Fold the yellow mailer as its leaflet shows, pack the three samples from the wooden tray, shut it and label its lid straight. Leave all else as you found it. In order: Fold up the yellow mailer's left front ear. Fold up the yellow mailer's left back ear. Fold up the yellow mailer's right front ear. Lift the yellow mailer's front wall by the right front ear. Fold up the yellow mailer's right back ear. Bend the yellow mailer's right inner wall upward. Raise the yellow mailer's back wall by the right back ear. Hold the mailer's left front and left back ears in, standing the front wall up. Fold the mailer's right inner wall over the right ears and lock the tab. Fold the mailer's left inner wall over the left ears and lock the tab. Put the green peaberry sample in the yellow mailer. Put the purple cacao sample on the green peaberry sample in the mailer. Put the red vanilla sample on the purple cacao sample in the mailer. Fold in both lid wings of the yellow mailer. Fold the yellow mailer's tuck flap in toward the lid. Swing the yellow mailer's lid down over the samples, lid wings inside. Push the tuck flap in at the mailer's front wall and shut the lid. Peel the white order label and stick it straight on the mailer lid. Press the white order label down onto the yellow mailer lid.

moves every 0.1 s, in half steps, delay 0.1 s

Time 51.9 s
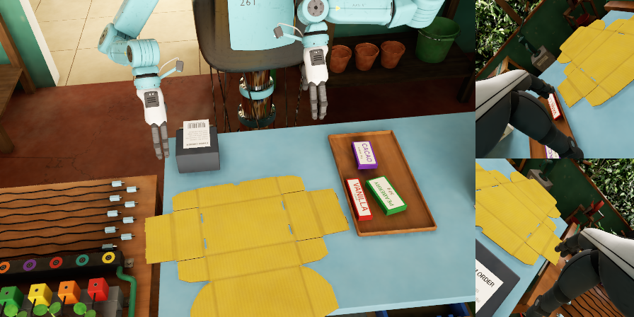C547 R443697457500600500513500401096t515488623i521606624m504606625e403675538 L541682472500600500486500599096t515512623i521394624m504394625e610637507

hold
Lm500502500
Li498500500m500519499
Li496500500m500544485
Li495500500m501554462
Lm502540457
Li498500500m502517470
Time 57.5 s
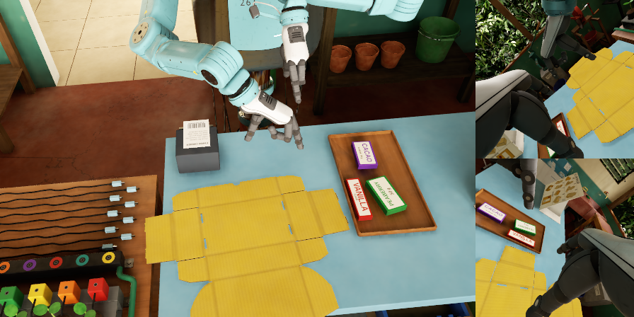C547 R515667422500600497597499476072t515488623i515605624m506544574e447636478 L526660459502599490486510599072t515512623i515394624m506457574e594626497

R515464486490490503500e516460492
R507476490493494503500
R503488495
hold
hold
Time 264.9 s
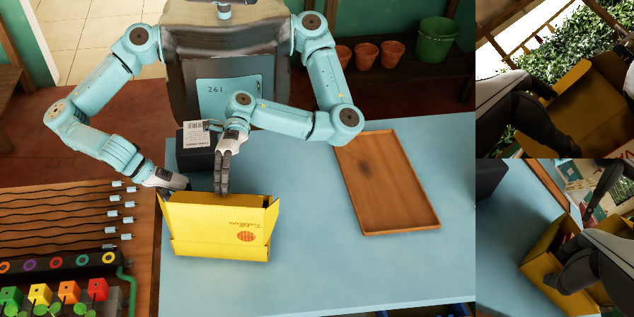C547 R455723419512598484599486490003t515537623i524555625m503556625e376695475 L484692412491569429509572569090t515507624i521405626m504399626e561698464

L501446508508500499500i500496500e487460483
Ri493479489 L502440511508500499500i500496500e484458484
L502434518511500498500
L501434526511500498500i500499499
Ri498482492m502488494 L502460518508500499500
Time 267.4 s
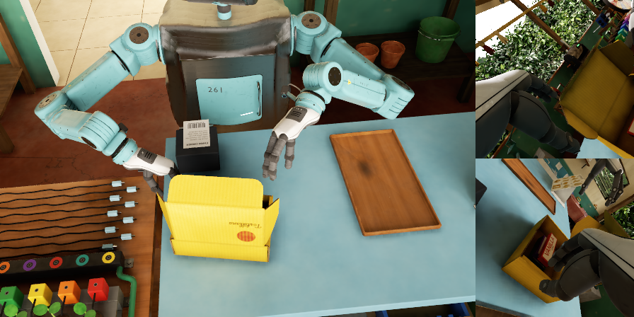C547 R446705418514597482596483478030t515524624i520570625m504570625e370688477 L517677407479587456555548568074t515497626i521408626m504408625e594684476

R453474491499520494500t500493500i501506500m500506500e469480530 L524510456507524490500t500506498i500497499m500499500
R454474489499520494500t500497500i500502500m500502500 L518510451507526490500t500503499m500501500
R463472483499520494500t500493500i500508500m500508500 L510510448509524491500t500495500i500503500m500503500
R475470477499520494500t500498500i500502500m500502500 L506512447507524493500t500499500i500501500m500501500
R486468468496520495500t500493500i500507500m500507500 L503512448506524492500t500497500i500501500m500501500
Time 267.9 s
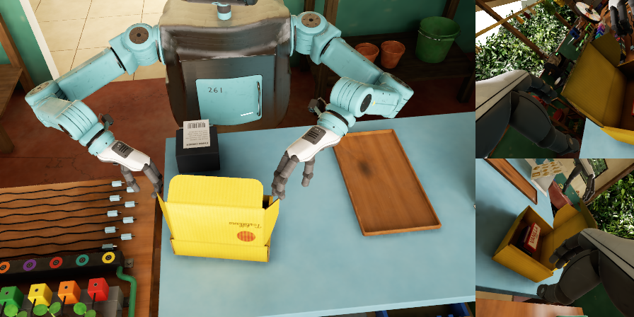C547 R436698414515597479589478461045t515517624i521577625m504577625e365684483 L521679395477592467573538557075t515498625i521408626m504409625e589681471

R493466461496520495500t500497500i500502500m500502500 L504512446504522491500t500493500i500504500m500503500
R503466455499520494500t500493500i500507500m500507500 L504512446504522491500t500501500i500499500m500501500
R508466451499520494500t500498500i500502500m500502500 L503512451506520492500t500495500i500503500m500502500
R510466451498518496500t500493500i500507500m500506500 L502508470503514495500t500503500i500500499m500499500
R509466453498518496500t500498500i500502500m500501500
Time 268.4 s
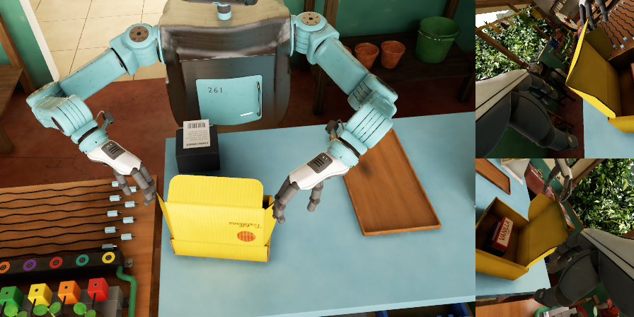C547 R436689402515595474580473446058t515510624i521584625m504584625e370681476 L522682383478594476585531543069t515494625i521410625m504410625e575675463

R509466453497520493500t500493500i500506500m500506500 Li500499500
R510468455497518493500i500505500m500506500
R505480472498512496500
R503492490t500498500
hold
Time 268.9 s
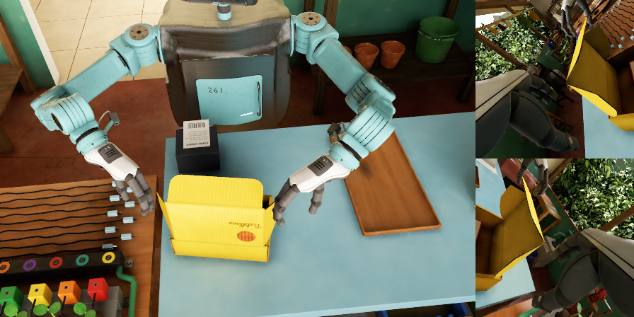C547 R438682393515595471571469437072t515504624i521590625m504591625e374679470 L522682383478594475585531543073t515497625i521409625m504409625e575675463

hold
hold
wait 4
R518508498503500500500 L478508504504500501500t500501500i500501500
R540516496506498499500 L454514506507500500500t500497500i500503500m500502500e483498493
R551520494507498497500 L444518507508502503500t500501500i501500500m499500500
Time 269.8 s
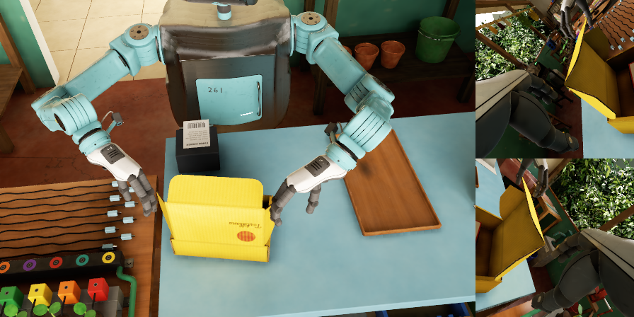C547 R442684393516595473572470437072t515503624i521590625m504591625e377680469 L517684384478595478585530544072t515497625i521410625m504410625e574675462

R552518493506498495500 L447518506507502505500t500496500i500503500m500502500
R552518493505498493500 L449520506507502505500t500500499i500499500m500499500
R548518495505500493500t500503500i500497500m500497500 L454518506507500505500t500498500i500502500m500502500
R535512503504510488500t500505500i500498500m500499500 L467510511506490509500t500489500i500509500m500506500
R521504512502522484500t501512500i500494500m500497500e487510511 L483504517504478515500t500496500i500504500m500505500
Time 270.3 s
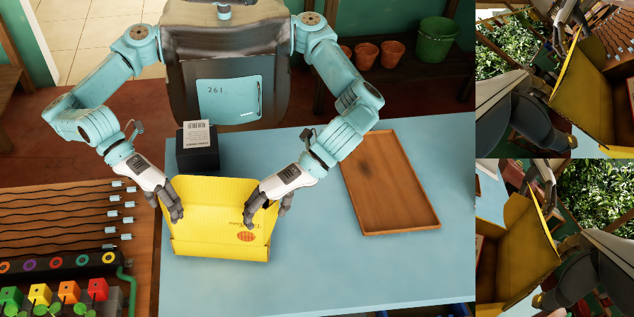C547 R454688392522595477568469434068t515505624i521588625m504589625e383683464 L505688386473595483582531547064t515493625i521414626m504413625e569678461

R513500519498526482500t500504500i500496500m500496500 L492502521503474520500t500495500i500503500m500502500
R512502521497526480500t501508500i500495500 L493502524502476518500t501489499i500507500m500505500
R514504522490520483500t502516499i500490500m500493500 L494504525494480518500t502481498i500512499m500507499
R513506526484512488500t502519498i500489499m500493499 L495506528486486517500
R512510535477496494500t502512499i500493500m500496500 L498510538481504513500t501506500i500495500m500499500
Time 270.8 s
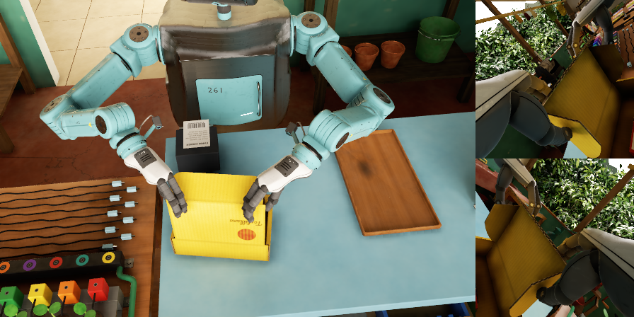C547 R458689397530589466549455425045t514520624i521577625m504581625e377688470 L503689392463589474565545561040t515479624i521425625m504421625e580688467

R509516543474482499500t501491500i500505500m500501500 L499516543477520508500t501512501i500491501e537536534
R507522545474472501500t501487501i500507500 L500522544475528504500t501513500i500491500
R509528543475470504500i500505500m500499500 L501528543474530501500t501507500i500498500
R511532540477468505500t501491500i500504500m500501500 L501532540476532500500t502505500i500500499m500498500
R509536536480466508500t501494500i501504500m500503500 L500536537480534498500i500499500m500497500
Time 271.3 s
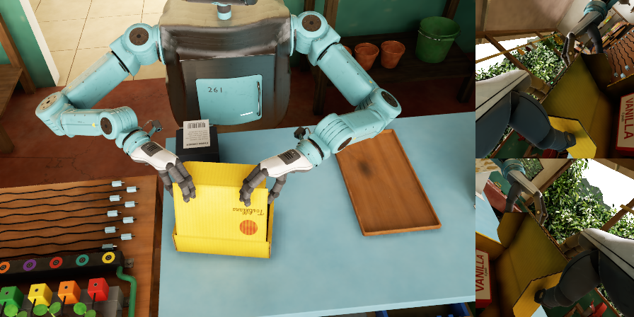C547 R461694408538580454564441451059t514508624i521584625m504581625e369692480 L503694403452580465574559532061t515494624i521416625m504418625e587697475

R508540533486464510500 L498540533483536496500i500499500m500498500
R507542527489466512500t502496500i501504500m500504500 L499542529486536492500t501502500i500497500m500497500
R503534517496468517500t501500500 L502532518490534486500m500497500
R497522508499468522500t499500500i500504500m500505500 L501522508495532479500t500502500i501495500m500495500
R496512502503468524500t499501500i500503500 L503514502496530475500
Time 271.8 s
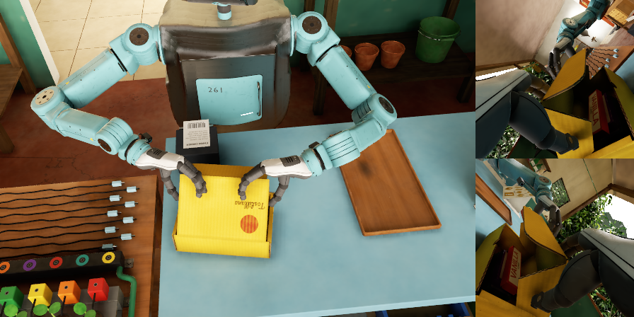C547 R462703414541582460582448477070t516503624i521591625m504587625e367689481 L503703409450582472585553501070t516498624i521412625m504413625e585701475

R496510502504468525500t500499500i500504500m500504500 L506512499498530472500t499501500i501495500m500496500
R496508502503470527500t500498500i500503500m500503500 L507510497498530472500i501495500m500497500
R494510501505472528500t500499500i500501500 L504512501498528472500t499500500i501498500
R498520506505476531500 L503520507498524469500i501500501
R503526512502482531500i500498500 L501526513496518468500t500499500i501502501
